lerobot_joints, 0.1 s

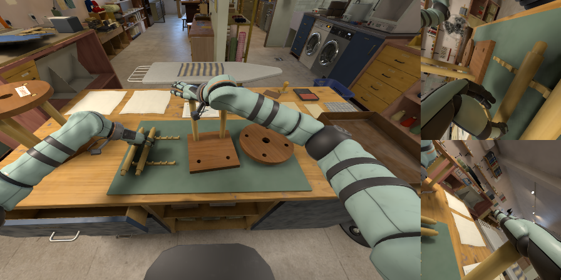R joints 78 31 -52 94 56 -62 56, 590 74 209, 35 29 -89, 68 58 45, 25, tips 46 87 62, 23 120 81, 3 129 86. L joints 40 62 -27 96 115 -75 -51, 525 263 55, 37 0 -93, 1 100 0, 36, tips 13 -15 104, 18 -64 105, 4 -64 106. Torso joints 238. Camera 142 -1 511, 67 -2 -75, -2 -100 0
{"right_j1.pos": 77.8, "right_j2.pos": 31.0, "right_j3.pos": -51.7, "right_j4.pos": 93.8, "right_j5.pos": 55.7, "right_j6.pos": -62.1, "right_j7.pos": 56.3, "right_grip.pos": 31, "right_thumb_x.pos": 46.5, "right_thumb_y.pos": 87.0, "right_thumb_z.pos": 62.5, "right_index_x.pos": 22.8, "right_index_y.pos": 120.3, "right_index_z.pos": 81.1, "right_middle_x.pos": 3.2, "right_middle_y.pos": 128.8, "right_middle_z.pos": 85.6, "left_j1.pos": 39.6, "left_j2.pos": 61.6, "left_j3.pos": -26.6, "left_j4.pos": 96.3, "left_j5.pos": 114.7, "left_j6.pos": -75.1, "left_j7.pos": -51.2, "left_grip.pos": 45, "left_thumb_x.pos": 12.8, "left_thumb_y.pos": -15.3, "left_thumb_z.pos": 104.4, "left_index_x.pos": 17.7, "left_index_y.pos": -64.5, "left_index_z.pos": 105.3, "left_middle_x.pos": 3.7, "left_middle_y.pos": -64.0, "left_middle_z.pos": 105.6, "t1.pos": 237.7}

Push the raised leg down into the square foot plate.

{"right_j1.pos": 77.4, "right_j2.pos": 31.1, "right_j3.pos": -51.0, "right_j4.pos": 94.6, "right_j5.pos": 54.5, "right_j6.pos": -61.9, "right_j7.pos": 57.1, "right_grip.pos": 31, "right_thumb_x.pos": 46.2, "right_thumb_y.pos": 86.7, "right_thumb_z.pos": 63.3, "right_index_x.pos": 22.9, "right_index_y.pos": 120.9, "right_index_z.pos": 81.8, "right_middle_x.pos": 3.2, "right_middle_y.pos": 128.9, "right_middle_z.pos": 85.5, "left_j1.pos": 38.4, "left_j2.pos": 60.7, "left_j3.pos": -26.7, "left_j4.pos": 96.0, "left_j5.pos": 113.4, "left_j6.pos": -74.1, "left_j7.pos": -52.4, "left_grip.pos": 35, "left_thumb_x.pos": 12.8, "left_thumb_y.pos": -19.3, "left_thumb_z.pos": 104.4, "left_index_x.pos": 17.7, "left_index_y.pos": -59.5, "left_index_z.pos": 105.3, "left_middle_x.pos": 3.7, "left_middle_y.pos": -58.0, "left_middle_z.pos": 105.6, "t1.pos": 237.5}
